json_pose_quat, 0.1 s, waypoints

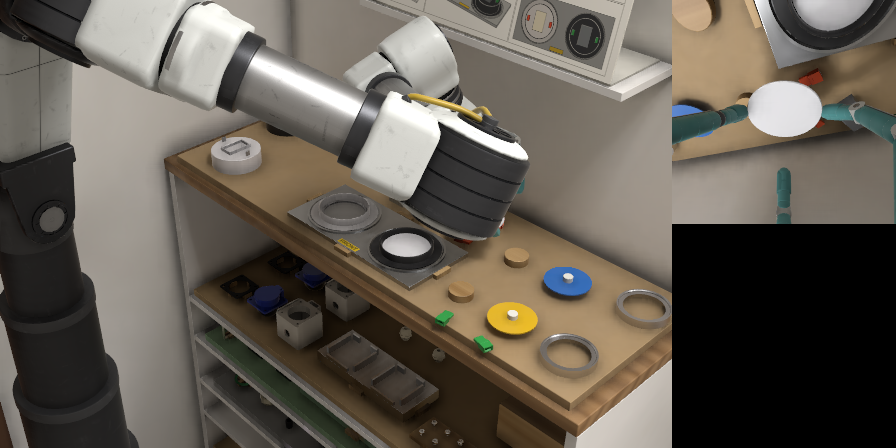R 570 -277 948, 42 -14 -90, 68 70 22, 81, tips 0 -47 199, 41 25 200, -40 23 200. Base. Camera -375 -1000 1688, 56 63 -55, 74 -67 -2
{"arm": {"position": [0.570, -0.277, 0.948], "rotation": [0.227, 0.388, 0.893, 0.023], "gripper": 0.081, "thumb": [0.000, -0.047, 0.199], "index": [0.041, 0.025, 0.200], "middle": [-0.040, 0.023, 0.200]}, "base": [0.000, 0.000, 0.000]}

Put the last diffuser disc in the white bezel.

{"arm": {"position": [0.553, -0.232, 0.944], "rotation": [0.223, 0.368, 0.902, 0.025], "gripper": 0.078, "thumb": [0.000, -0.045, 0.199], "index": [0.040, 0.023, 0.200]}}
